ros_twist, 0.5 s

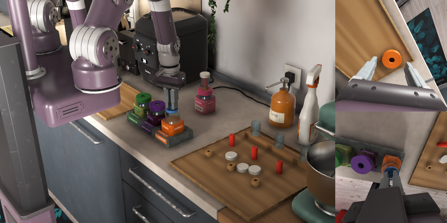R 409 -39 141, 1 0 -100, 39 -92 0, 12. L 352 483 55, -1 -1 -100, -72 70 0, 76. Base. Camera -495 -1311 914, 51 73 -46, 81 -59 -5

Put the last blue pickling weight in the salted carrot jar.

right_twist: {linear: {x: 0.001, y: 0.001, z: -0.024}, angular: {x: 0.00, y: 0.00, z: 0.00}}
right_gripper: {position: 0.008}
left_twist: {linear: {x: 0.000, y: 0.000, z: 0.000}, angular: {x: 0.00, y: 0.00, z: 0.00}}
left_gripper: {position: 0.076}
cmd_vel: {linear: {x: 0.000, y: 0.000}, angular: {z: 0.000}}
